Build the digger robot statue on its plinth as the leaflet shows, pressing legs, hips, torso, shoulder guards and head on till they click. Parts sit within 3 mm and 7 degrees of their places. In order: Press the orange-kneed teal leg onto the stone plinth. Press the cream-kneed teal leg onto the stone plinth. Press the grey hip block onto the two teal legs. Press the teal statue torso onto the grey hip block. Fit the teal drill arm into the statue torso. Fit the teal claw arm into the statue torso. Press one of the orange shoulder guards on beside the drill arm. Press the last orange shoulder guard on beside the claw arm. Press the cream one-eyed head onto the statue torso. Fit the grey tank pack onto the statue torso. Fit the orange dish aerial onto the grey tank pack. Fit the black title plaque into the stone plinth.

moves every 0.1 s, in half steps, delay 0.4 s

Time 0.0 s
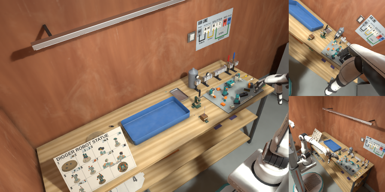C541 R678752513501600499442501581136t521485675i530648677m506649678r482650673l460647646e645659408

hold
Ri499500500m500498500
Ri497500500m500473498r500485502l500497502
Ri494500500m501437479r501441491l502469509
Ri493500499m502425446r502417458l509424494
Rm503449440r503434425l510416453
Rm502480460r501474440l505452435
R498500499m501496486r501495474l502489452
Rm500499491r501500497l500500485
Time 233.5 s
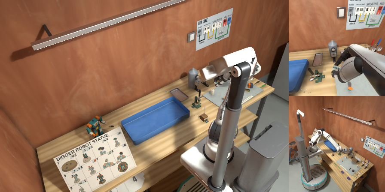C541 R607760571442581494490501599007t522545676i522584678m509564589r485560580l469560572e606655470

R380470531503512499500
R379474522503512499500
R379476517502510501500
R379480513502510501500
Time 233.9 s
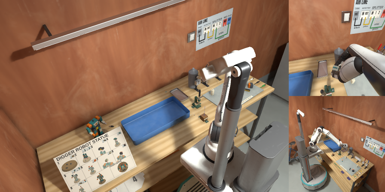C541 R583752582441581498499501600007t522545676i522584678m509564589r485560580l469560572e594650468

R376480510502512501500
R375484502500512500500
R374484498500510500500
R377486492503510499500
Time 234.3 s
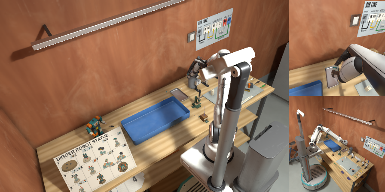C541 R556747588442581503506501600007t522545676i522584678m509564589r485560580l469560572e583646464

R381486488503510499500
R397488486502508501500
R416490488500506500500
R434494487499506502500
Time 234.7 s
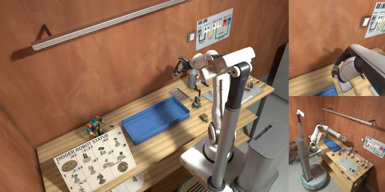C541 R529744589442581508514501599007t522545676i522584678m509564589r485560580l469560572e574644461

R444494489
R453494488502504501500
R459492489500504500500
R475492492
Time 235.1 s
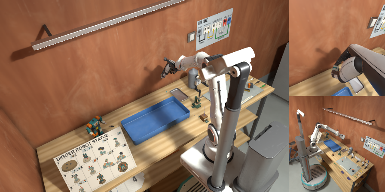C541 R508742587443582512520500598007t522545676i522584678m509564589r485560580l469560572e568644459

R493496497
hold
R501498498
hold
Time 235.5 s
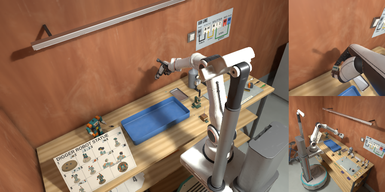C541 R498741585443581513523500597007t522545676i522584678m509564589r485560580l469560572e564644458

hold
R489496495
R475496492500502500500
R466496488500504500500
R464498487500504500500
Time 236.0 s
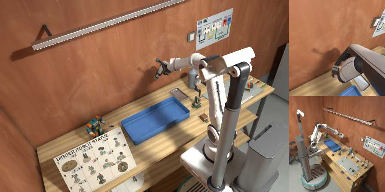C541 R497741585443581513523500597007t522545676i522584678m509564589r485560580l469560572e564644458

R462496486500504500500
R457496484500504500500
R445496481502504501500
R434496476502506501500
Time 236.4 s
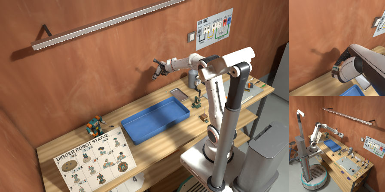C541 R492741583443581514524500597007t522545676i522584678m509564589r485560580l469560572e562644458

R417496466500506500500
R399496456500508500500
R390496448500510500500
R388496441500510500500
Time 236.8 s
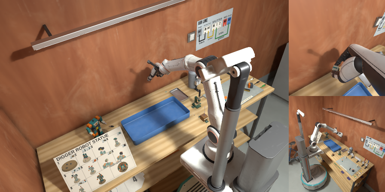C541 R482741580444581516527500596007t522545676i522584678m509564589r485560580l469560572e559645457

R390496437500508500500
R393500434500508500500
R397502431499508502500
R398502428499508502500
